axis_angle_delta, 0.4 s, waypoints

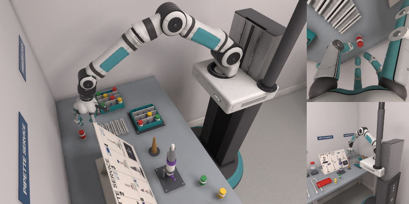R 764 -63 130, 23 -2 -97, 97 -1 23, 33, tips 0 -24 147, 112 -36 130, 14 20 146, -14 20 146, -109 -36 132. Base. Camera 730 696 947, -27 -65 -71, -92 39 0

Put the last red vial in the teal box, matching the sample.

position: 2.9 -0.2 -0.8; rotation: 0.10 1.00 0.00 10.9; gripper: 3.2; thumb: 0.0 0.0 0.0; index: 0.0 0.0 0.1; middle: 0.0 0.0 0.0; ring: 0.0 -0.1 0.0; little: -0.4 -0.1 -0.3
base: 0.0 0.0 0.0
